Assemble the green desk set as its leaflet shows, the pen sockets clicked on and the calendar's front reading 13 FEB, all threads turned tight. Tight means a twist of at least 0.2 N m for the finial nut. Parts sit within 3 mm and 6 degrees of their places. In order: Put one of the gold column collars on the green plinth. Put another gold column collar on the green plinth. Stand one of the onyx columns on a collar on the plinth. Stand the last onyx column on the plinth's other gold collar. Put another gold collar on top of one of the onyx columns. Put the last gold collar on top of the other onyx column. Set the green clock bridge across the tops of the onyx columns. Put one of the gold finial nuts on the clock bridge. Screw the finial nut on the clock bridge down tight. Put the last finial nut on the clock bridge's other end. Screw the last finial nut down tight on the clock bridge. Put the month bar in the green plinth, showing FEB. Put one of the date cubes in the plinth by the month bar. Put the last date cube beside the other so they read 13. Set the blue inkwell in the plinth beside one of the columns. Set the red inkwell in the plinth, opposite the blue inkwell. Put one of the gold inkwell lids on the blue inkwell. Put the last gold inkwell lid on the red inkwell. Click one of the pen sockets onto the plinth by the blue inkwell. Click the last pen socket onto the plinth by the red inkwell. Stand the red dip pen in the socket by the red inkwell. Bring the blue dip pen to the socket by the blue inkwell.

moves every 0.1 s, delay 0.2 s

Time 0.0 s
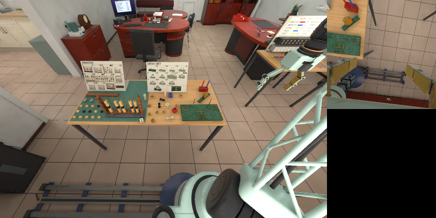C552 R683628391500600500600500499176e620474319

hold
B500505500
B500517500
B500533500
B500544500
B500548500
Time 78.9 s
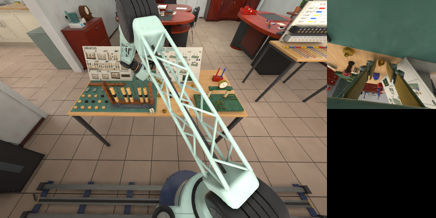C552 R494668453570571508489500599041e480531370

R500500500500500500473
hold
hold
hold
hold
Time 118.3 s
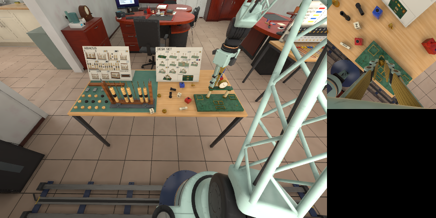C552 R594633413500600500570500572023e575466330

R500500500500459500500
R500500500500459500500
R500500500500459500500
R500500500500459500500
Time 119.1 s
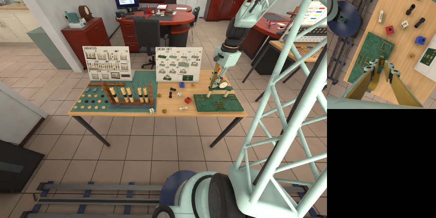C552 R594633413500600500455500589023e574466330

R500500500500459500500
R500500500500466500500
R500500500500477500500
R500501500500488500500
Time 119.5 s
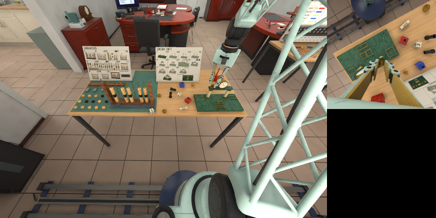C552 R594633413500600500413500549023e574466330

hold
hold
R500500500500501500484
hold
hold
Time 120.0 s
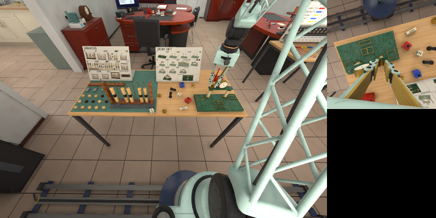C552 R594633413500600500408500539023e574466331

hold
hold
hold
hold
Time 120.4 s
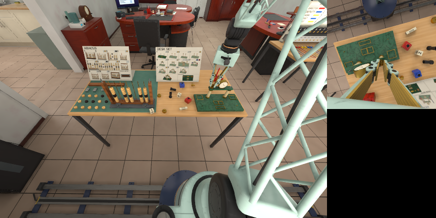C552 R594633413500600500408500540014e574466330

hold
R500499500500517500500
R500499500500534500500
R500499500500541500500
R500499500500542500500
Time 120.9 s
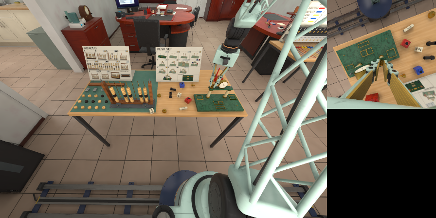C552 R594633413500600500421500561014e574466330

R500499500500542500500
R500499500500541500500
R500499500500541500500
R500499500500541500500
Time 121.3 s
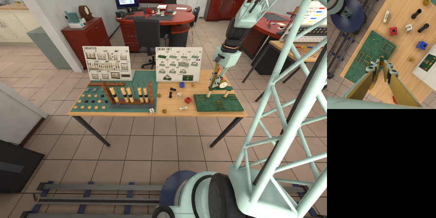C552 R594633413500600500464500593014e575466330

R500499500500541500500
R500499500500542500500
R500499500500542500500
R500499500500541500500
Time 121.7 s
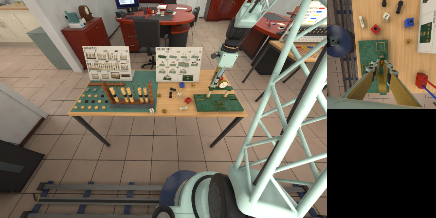C552 R594633413500600500533500594014e575466330

R500499500500541500500
R500499500500541500500
R500499500500541500500
R500499500500542500500
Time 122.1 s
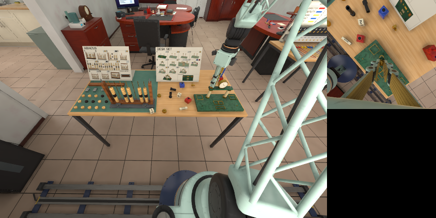C552 R594633413500600500582500558014e575466330

R500499500500542500500
R500499500500541500500
R500499500500541500500
R500499500500541500500
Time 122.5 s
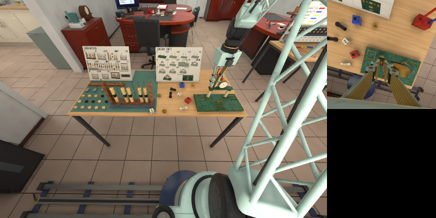C552 R594633413500600500600500507014e575466330

R500499500500541500500
R500499500500541500500
R500499500500542500500
R501499500500542500500
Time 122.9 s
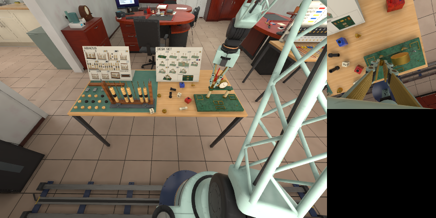C552 R594633413500600500581500441014e575466330

R501499500500541500500
R500499500500541500500
R500499500500542500500
R500499500500541500500
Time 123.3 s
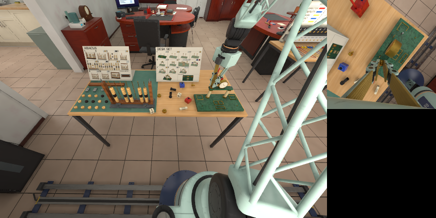C552 R594633413500600500531500405014e574466330

R501499500500541500500
R501499500500541500500
R501499500500542500500
R500499500500542500500
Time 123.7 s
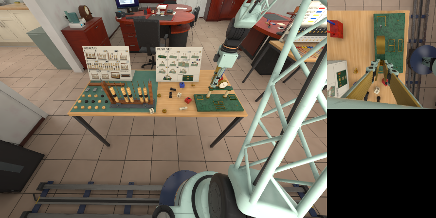C552 R594633413500600500477500403014e574466330

R500499500500541500500
R501499500500541500500
R501499500500541500500
R501499500500542500500
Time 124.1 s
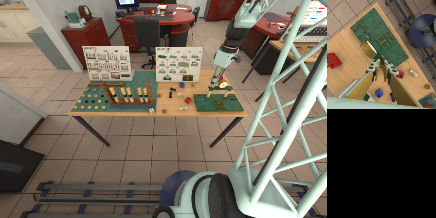C552 R594633413500600500425500434014e574466330

R500499500500542500500
R500499500500534500500
R500499500500522500500
R501499500500512500510
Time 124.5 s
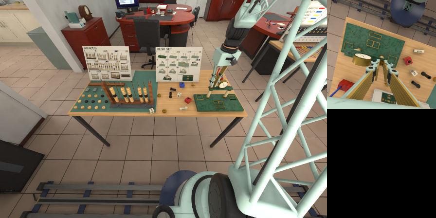C552 R594633413500600500400500495014e574466331

R501499500500505500508
hold
hold
hold
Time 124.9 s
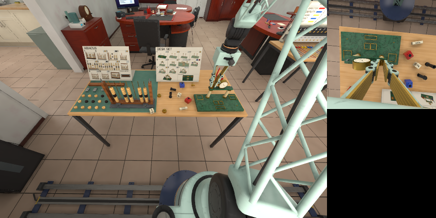C552 R595633413500600500400500506020e575466331

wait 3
R499500500500483500500
R500500500500465500500
R500500500500458500500
R500500500500459500500
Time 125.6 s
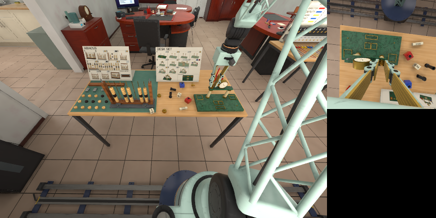C552 R594633413500600500400500496022e574466330

R500500500500459500500
R500499500500459500500
R500499500500459500500
R500500500500459500500
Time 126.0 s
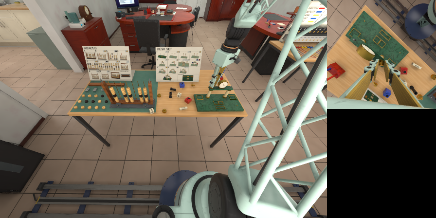C552 R594633413500600500421500439022e574466330

R500501500500459500500
R500500500500459500500
R500499500500459500500
R500500500500459500500
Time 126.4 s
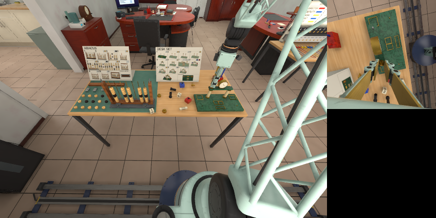C552 R594633413500600500471500404022e574466330

R500500500500459500500
R500500500500459500500
R500500500500459500500
R500500500500465500500
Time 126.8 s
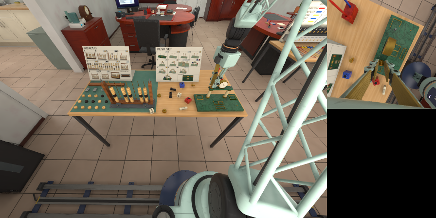C552 R594633413500600500540500408022e574466330

R500500500500476500500
R500500500500486500510
R500500499500493500500
R500500498500494500500
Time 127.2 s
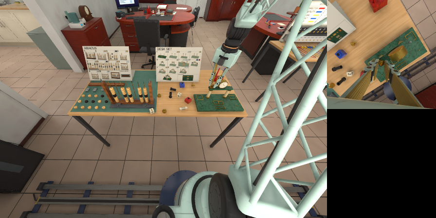C552 R594633413500600500576500435022e575466330

R499500497500490500500
R498500497500486500500
R498500496500483500500
R499500496500484500500
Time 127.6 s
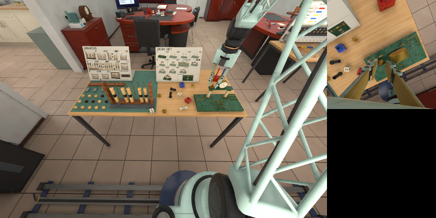C552 R594633412500600500583500444032e575466330

R499500497500488500500
R499501498499492500500
R499505499
R500509500
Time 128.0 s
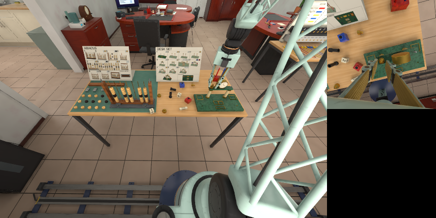C552 R594633410500600501594500465032e574465329

R500508499
R500505500
R500502500
hold
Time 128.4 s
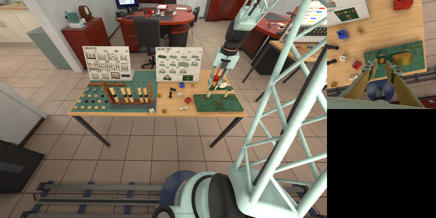C552 R593636410500600500594500466032e575466330

R500500500501500500486
hold
hold
R500500500
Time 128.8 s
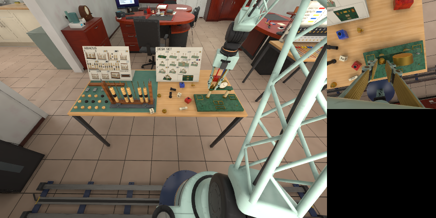C552 R593636410500600500594500466031e575466331

hold
hold
R499500501500513500500
R498500501500528500500
R498500502500536500500
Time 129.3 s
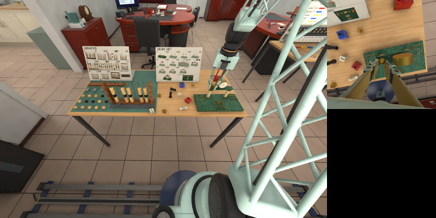C552 R593636410500600500593500464024e574466331

R498500502500538501500
R498500502500540501500
R498500503500540501500
R499500503500540500500
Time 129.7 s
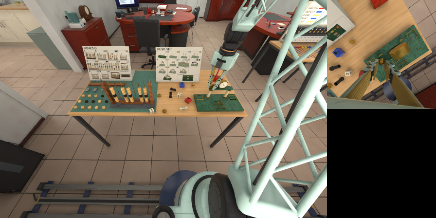C552 R592637411500600500562500421023e574467331

R499500503501540500500
R500500503501540500500
R501500503501541500500
R501500503501541501500
